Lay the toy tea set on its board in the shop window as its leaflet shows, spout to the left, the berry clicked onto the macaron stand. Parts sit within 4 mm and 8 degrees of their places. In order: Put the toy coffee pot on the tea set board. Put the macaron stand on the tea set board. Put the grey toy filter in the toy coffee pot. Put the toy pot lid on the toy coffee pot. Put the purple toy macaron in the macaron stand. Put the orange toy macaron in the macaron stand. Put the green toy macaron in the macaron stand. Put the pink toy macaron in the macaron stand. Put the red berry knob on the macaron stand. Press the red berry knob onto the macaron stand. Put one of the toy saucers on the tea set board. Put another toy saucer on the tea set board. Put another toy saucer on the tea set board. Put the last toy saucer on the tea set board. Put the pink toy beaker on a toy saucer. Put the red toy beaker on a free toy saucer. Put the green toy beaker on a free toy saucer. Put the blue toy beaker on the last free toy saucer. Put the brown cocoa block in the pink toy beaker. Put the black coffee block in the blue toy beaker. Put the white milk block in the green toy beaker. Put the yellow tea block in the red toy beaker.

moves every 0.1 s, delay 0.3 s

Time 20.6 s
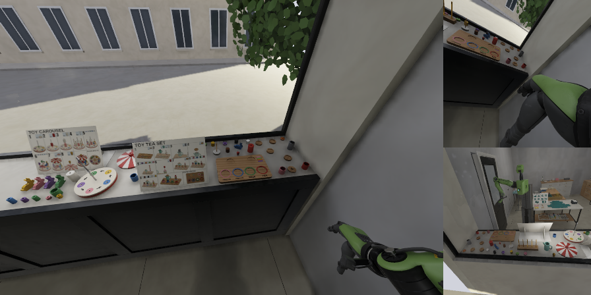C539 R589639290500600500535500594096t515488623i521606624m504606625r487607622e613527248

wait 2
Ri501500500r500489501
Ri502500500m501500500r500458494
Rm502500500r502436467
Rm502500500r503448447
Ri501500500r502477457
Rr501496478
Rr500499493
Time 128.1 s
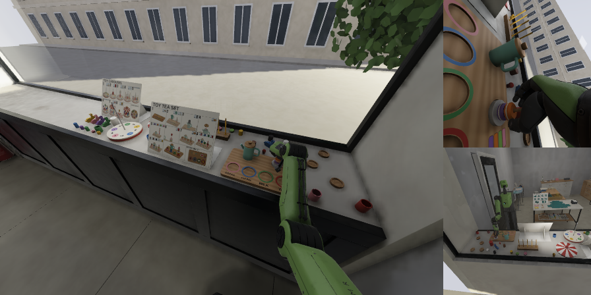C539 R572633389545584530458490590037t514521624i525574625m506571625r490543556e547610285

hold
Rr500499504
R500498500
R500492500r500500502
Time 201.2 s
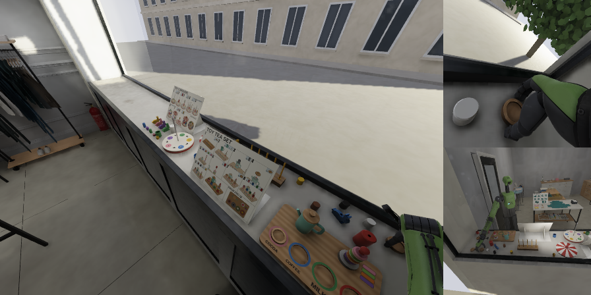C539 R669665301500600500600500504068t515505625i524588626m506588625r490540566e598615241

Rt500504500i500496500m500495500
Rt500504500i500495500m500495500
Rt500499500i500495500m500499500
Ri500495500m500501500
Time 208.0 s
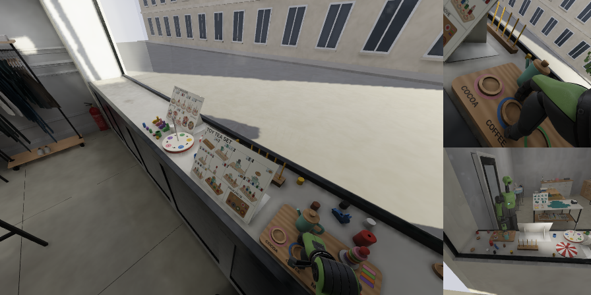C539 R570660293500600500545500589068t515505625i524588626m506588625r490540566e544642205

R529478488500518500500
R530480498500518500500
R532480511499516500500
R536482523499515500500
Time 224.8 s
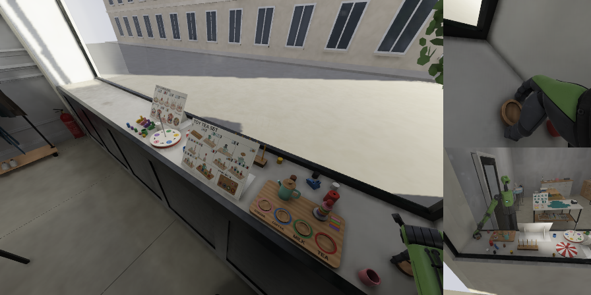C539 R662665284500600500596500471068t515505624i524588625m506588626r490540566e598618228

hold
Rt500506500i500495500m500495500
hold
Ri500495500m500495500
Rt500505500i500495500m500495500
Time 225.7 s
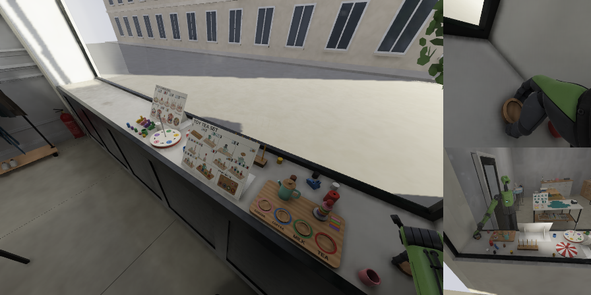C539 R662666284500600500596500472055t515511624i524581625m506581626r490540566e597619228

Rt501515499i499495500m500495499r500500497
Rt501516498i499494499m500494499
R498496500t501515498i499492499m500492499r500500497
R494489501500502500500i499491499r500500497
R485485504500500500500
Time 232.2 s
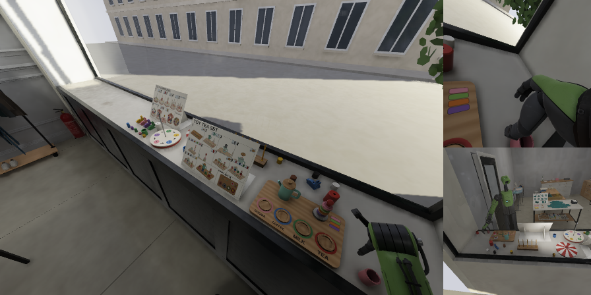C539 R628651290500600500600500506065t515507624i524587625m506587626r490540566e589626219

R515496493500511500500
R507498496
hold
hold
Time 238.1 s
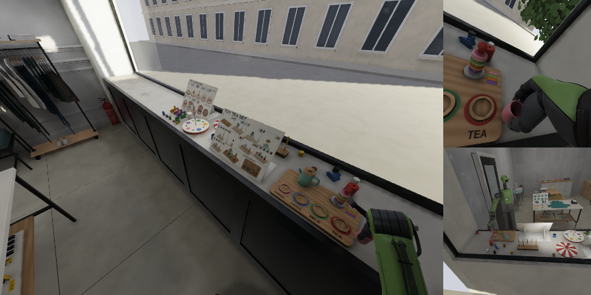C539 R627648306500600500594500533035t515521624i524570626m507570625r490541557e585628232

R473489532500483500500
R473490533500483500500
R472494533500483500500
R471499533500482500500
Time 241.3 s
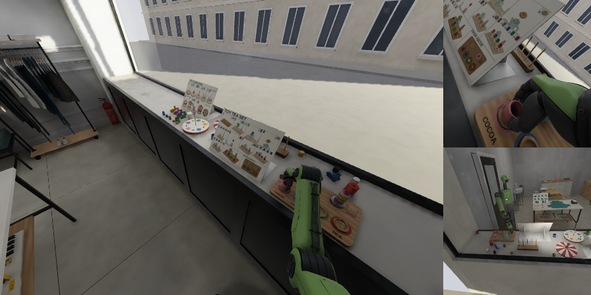C539 R579655364500600500526500597035t516520624i524570625m507570625r490543556e553623272

Rt500493500i500508500m500508500r500499502
Rt500495500i500507500r500499505
Rr500499505
Rt499500500r500499506
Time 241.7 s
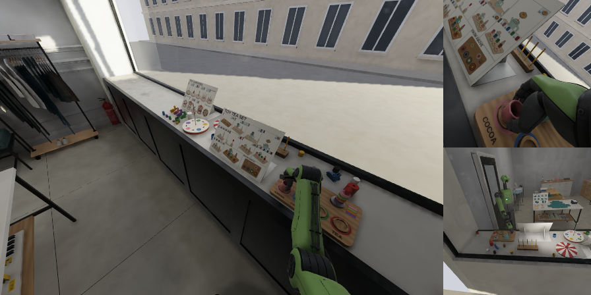C539 R579655364500600500526500597042t516517625i524574626m507574625r490543556e553623272

Rr500499505
Rr500499504
Rr500499503
R500495500
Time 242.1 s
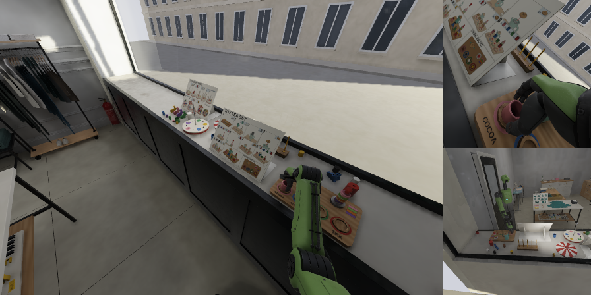C539 R579655364500600500526500597052t515513625i524580625m507580625r490541562e553623272

R500486500
R504476497500502500500
R510470490499504501500
R519475479499507500500
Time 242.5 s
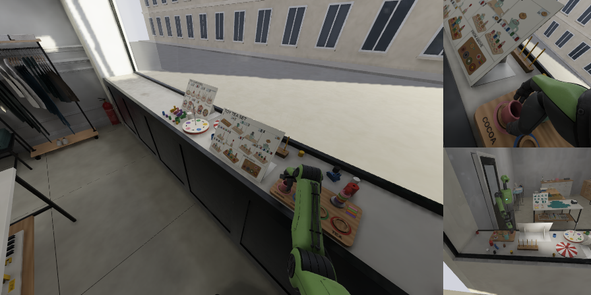C539 R579654364500600500526500597052t515514625i524580625m507580625r490540566e553623272

R528489469499509498500
R535503462499511497500
R537508460498511496500
R537510460497511496500
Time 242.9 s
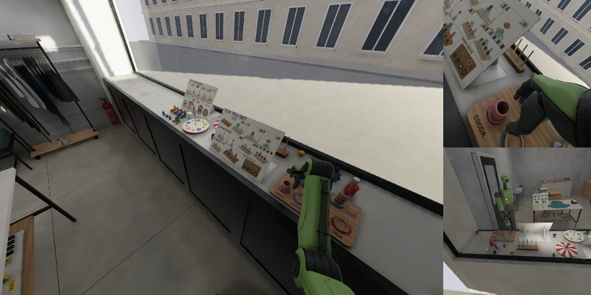C539 R586643356501600500535500594052t515514625i524580625m507580625r490540566e558624269

R537510460497511496500
R537509461497511496500
R537509461497512496500
R534508464498512496500
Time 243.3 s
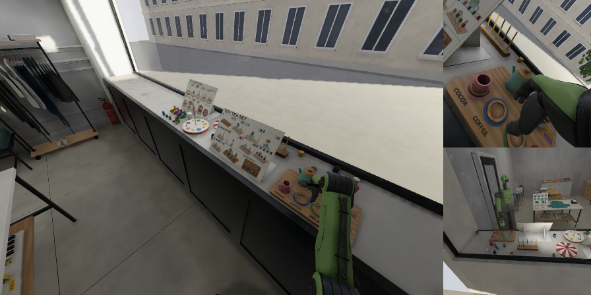C539 R600647342505600497547500588052t515514625i524580625m507580625r490540566e564628260

R530508468498511497500
R523505475499510498500
R518504482499509499500
R511502489499506500500
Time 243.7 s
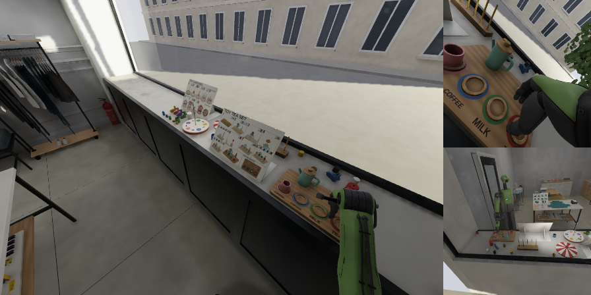C539 R614650326510599493562500579052t515514625i524580625m507580625r490540566e573630247

R505502495
hold
hold
hold
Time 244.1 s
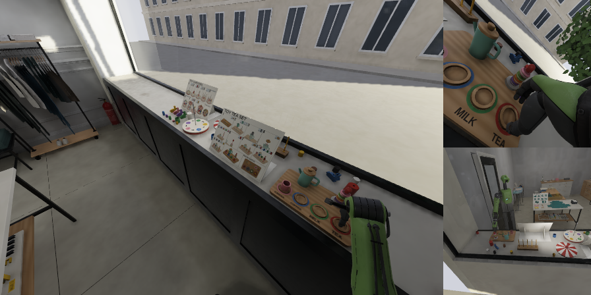C539 R620652320510599490570500572052t515514625i524580625m507580625r490540566e578630241

B500500496
B500500485
B500500468
R501499498 B500500451
B500500439
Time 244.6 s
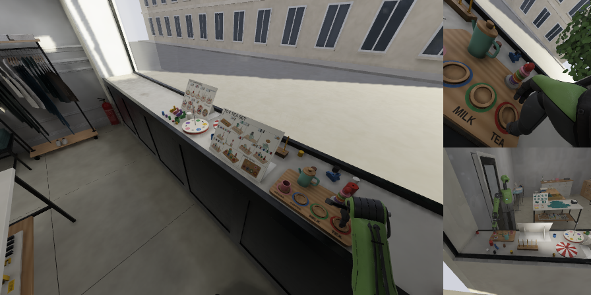C539 R621652319510599490570500572052t515514625i524580625m507580625r490540566e579630240

R501500498501501500500 B500500431
B500500428
R499500500500500500500 B501500428
B501500434
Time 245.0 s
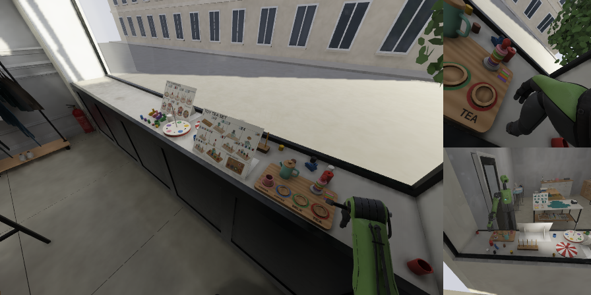C539 R621652319510599490570500571052t515514625i524580625m507580625r490540566e579630240

B500500443
B500500457
B500500474
R499500501
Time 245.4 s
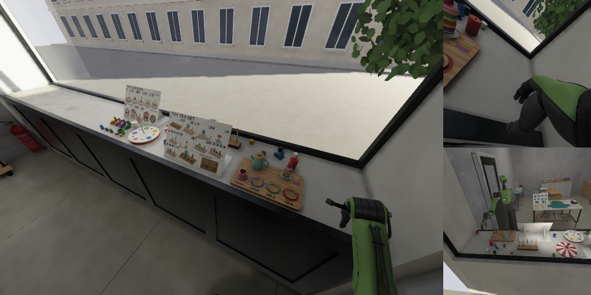C539 R621652319510599490570500571052t515514625i524580625m507580625r490540566e578630242

R499500502
hold
hold
hold
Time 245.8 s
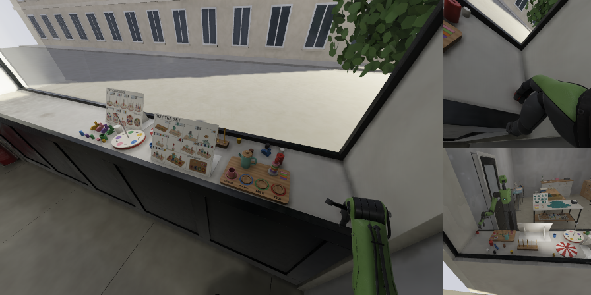C539 R620652319510599490570500571052t515514625i524580625m507580625r490540566e579630240

R510498504500502500500
R520496510500503500500
R531494516500505500500
R538494518500505500500
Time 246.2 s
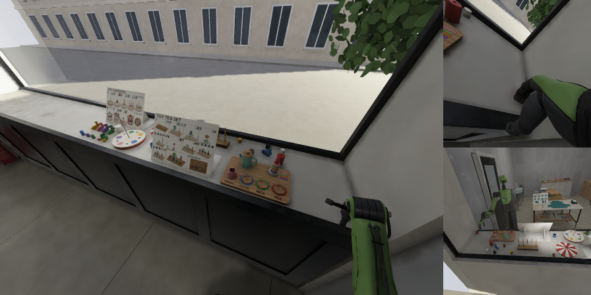C539 R621652319510599490570500571052t515514625i524580625m507580625r490540566e579630240

R540495518500505500500
R535497515
R525502510501502499500
R515506505
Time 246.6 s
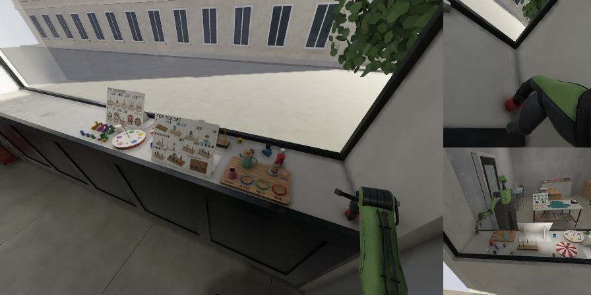C539 R634650326509599489575501566052t515514625i524580625m507580625r490540566e583624248

R507506502
R502503501
hold
hold
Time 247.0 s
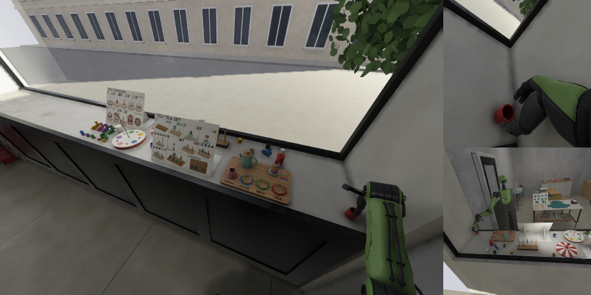C539 R643651330509599489577500564052t515514625i524580625m507580625r490540566e587618255

hold
R500510500499499500500
R500520500499498500500
R500523501500498500500
R500518501500498500500
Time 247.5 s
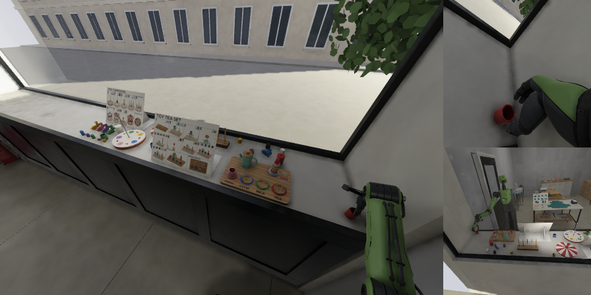C539 R644652330509599490576500565052t515514625i524580625m507580625r490540566e587618255

R500510500
hold
R500500500
hold
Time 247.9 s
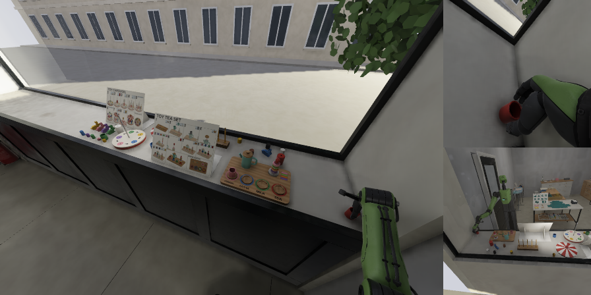C539 R644660330509599489574501567052t515514625i524580625m507580625r490540566e586619254

hold
Rt500505500i500495500m500495500
hold
Rt500505500i500495500m500495500
Rt500504500i500495500m500495500
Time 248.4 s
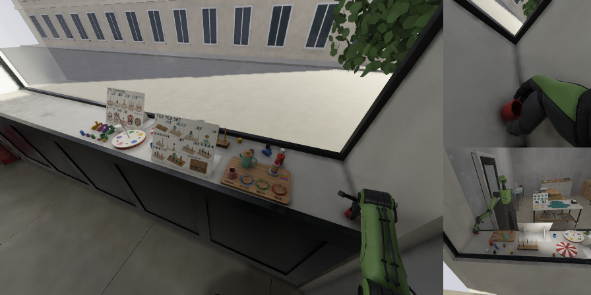C539 R644661330509599489574501567052t515514625i524580625m507580625r490540566e586619254

Rt500504500i500495500m500495500
Rt500504500i500494500m500495500
Rt500500499i500499500m500495500
Rt500503499i499498499m500499499
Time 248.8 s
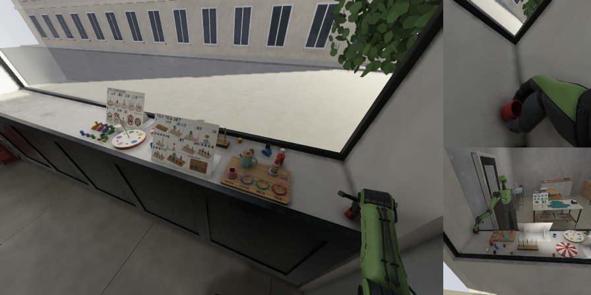C539 R644661330509599489574500567039t515519625i524574626m507573625r490540566e586619254

Rt501509498i499496499m500498499r500501498
Rt501514498i499495499m499497499r500500497
R498496501t501511498i500496499
R494489502501499500500t501509499i499495499r500500497
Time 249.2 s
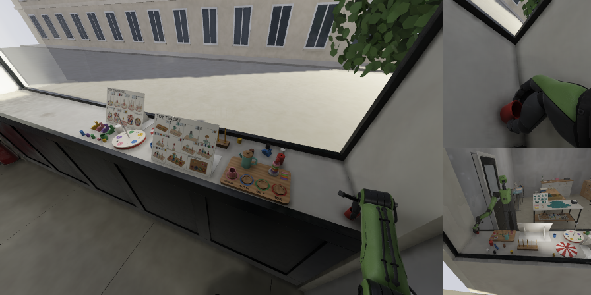C539 R644661330509599489574500567036t515520624i524571625m507571625r490540566e586619254

R485485506501496500500i499494499r500500497
R472487511500492500500m500496498
R460490517500488500500t500509498r500500497
R453493520500485500500t500510498
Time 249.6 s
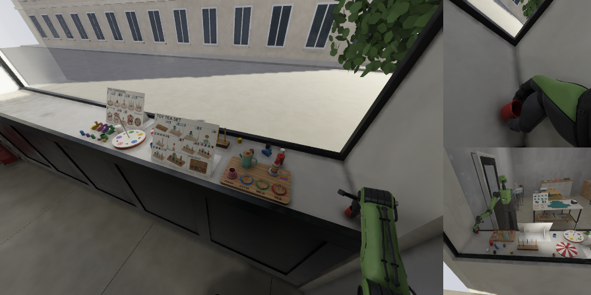C539 R641657331510599490573500568035t515521624i524572625m506571625r490540562e585620254

R449494522500483500500r500501497
R448494523499483500500
R448495523499482501500t501511498m501496499r500501498
R448495523500482500500r500501498
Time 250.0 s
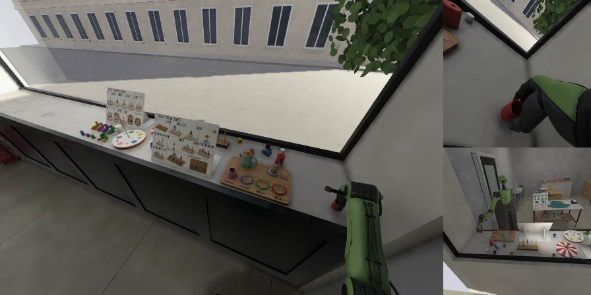C539 R626654338512599492560499580035t515521624i524572625m506570625r490540559e580623256

R447495523500482500500i499494499m500495499
R448495522500482500500r500501499
R448495522500482500500
R448495522500482501500t501512498i499493499r500501500
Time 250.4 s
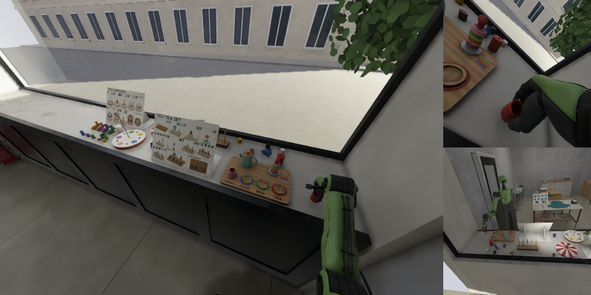C539 R605652347513599495538500593035t514521624i524572625m507571625r490542556e568626261

R453495521500484501500
R459496518500486500500
R468499514500489500500
R477502509500493500500
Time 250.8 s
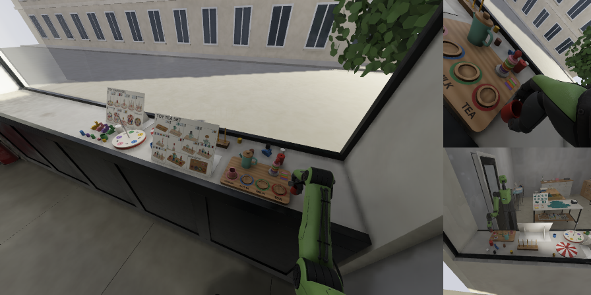C539 R584650356514599498513500599035t514521624i523572625m506570625r490543556e556626267

R486503505500496501500
R492503503
hold
hold
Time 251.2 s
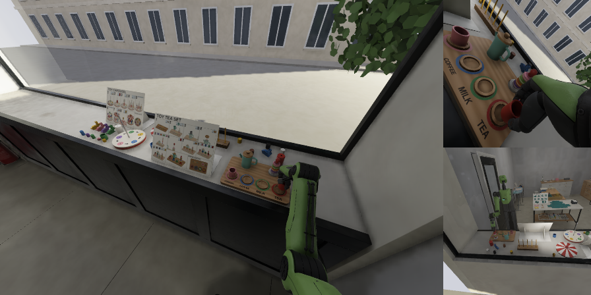C539 R573649361514599500499500600035t514522624i523572626m506570625r490543556e549624271

hold
R500505500
R500511500
R500513499
R500511500
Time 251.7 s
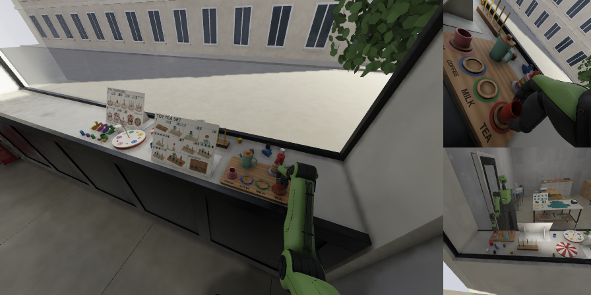C539 R571651362514599500498500600035t514522624i523572626m506570625r490543556e548624272

R500507500
hold
hold
hold
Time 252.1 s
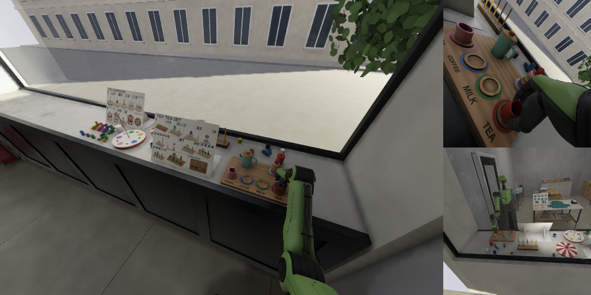C539 R571655362514599500498500600035t514522624i523572626m506570625r490543556e547625271

hold
hold
R500501499
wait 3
Rt500506499i500496499m500497499
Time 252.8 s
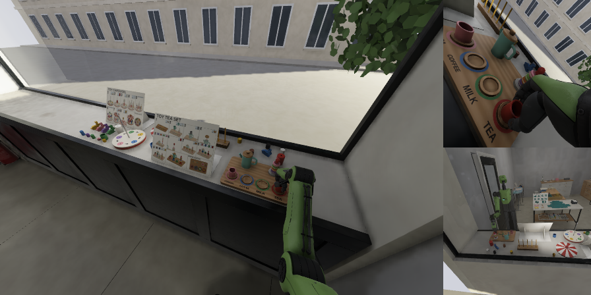C539 R571655362514599500498500600035t514522624i523572626m506570625r490543556e547625270

Rt501500500i500499500m500499500
R500500500t500498500i500502500m500502500
Rt500498500i500503500m500503500
Rt500497500i500504500m500504500
Rt500494500i500507500m500507500r500499502
Rr500498506
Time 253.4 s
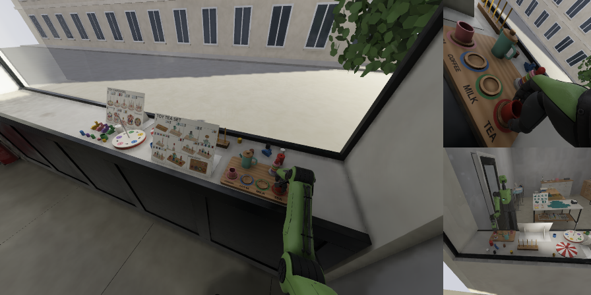C539 R571655362514599500498500600038t514520624i524573626m506572625r490543556e547625270

Rm500505500r500497507
Ri500501500r500498506
Rr500499504
Rt501500500r500500503
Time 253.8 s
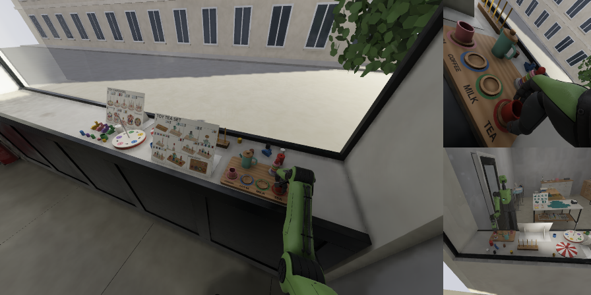C539 R571655362514599500498500600049t514515624i524579626m506578625r490542558e547625270

hold
R501495500
R501487499
R505478493501502500500
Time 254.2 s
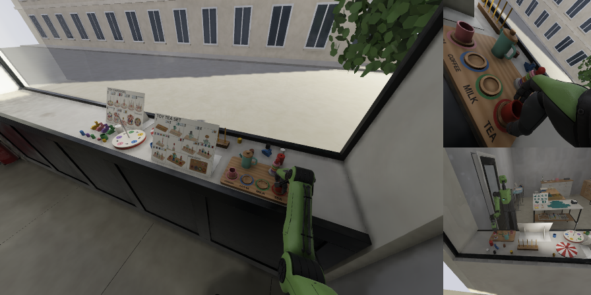C539 R571655362514599500498500600052t515514624i524580626m506580625r490540565e547625270

R511473483500505500500
R516475475500509502500
R520480471500514504500
R521486470500517505500
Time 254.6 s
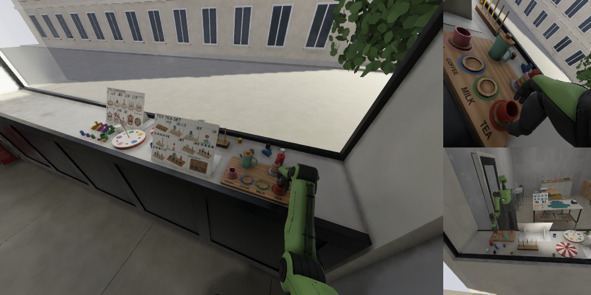C539 R573649360514599501500499600052t515514624i524580626m506580625r490540566e548625270

R521489470501518505500
R520489471501517505500
R520489472501517504500
R520489473501517504500
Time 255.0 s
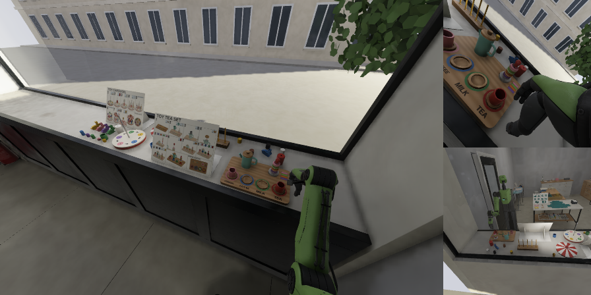C539 R580641348508600499521499598052t515514624i524580626m506580625r490540566e553628265

R519491474501517504500
R516491477501515503500
R513493481500511501500
R509495487500506500500
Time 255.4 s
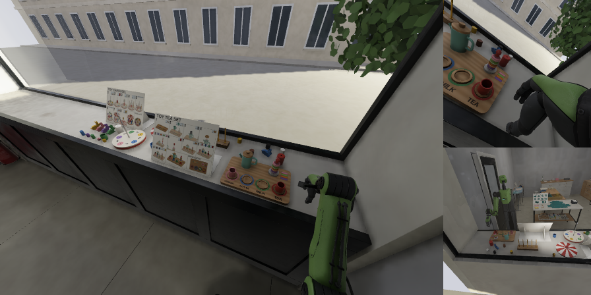C539 R588637337502600500544499590052t515514624i524580626m506580625r490540566e559630258

hold
hold
hold
B500500503
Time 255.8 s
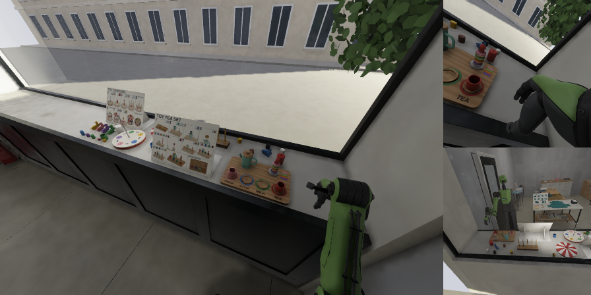C539 R592634330500600501556499583052t515514624i524580626m506580625r490540566e565631254

B500500511
B500500524
B500500538
R499500501 B500500550
R499500501 B500500560
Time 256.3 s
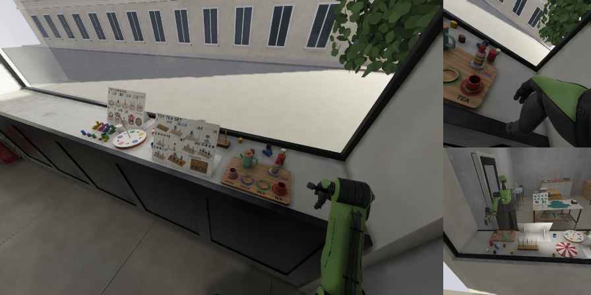C539 R593634330500600501556499583052t515514624i524580626m506580625r490540566e565631253

R499500501 B500500568
B500500574
B500500578
B500500580
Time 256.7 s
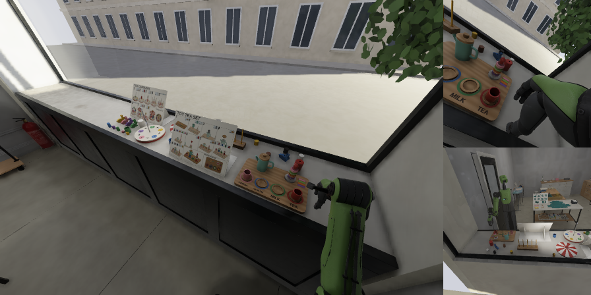C539 R592634330500600501556499583052t515514624i524580626m506580625r490540566e565631253

B500500580
B500500578
B500500573
B500500566
